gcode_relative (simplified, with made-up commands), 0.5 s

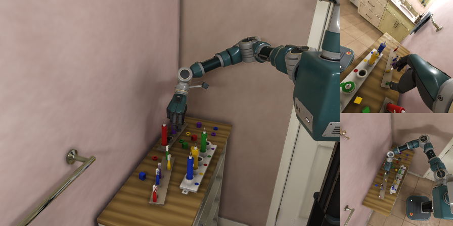R 469 -327 1059, -2 1 -100, 32 95 0, 40, tips 15 19 124, 24 74 125, 6 74 125, -10 40 65, -22 39 60. Base. Camera 489 792 1703, 2 -89 -46, -100 -3 1

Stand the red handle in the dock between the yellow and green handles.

G91 G1 X47.1 Y-66.3 Z-1.1 A-0.3 B-0.6 C-31.3 S40.0
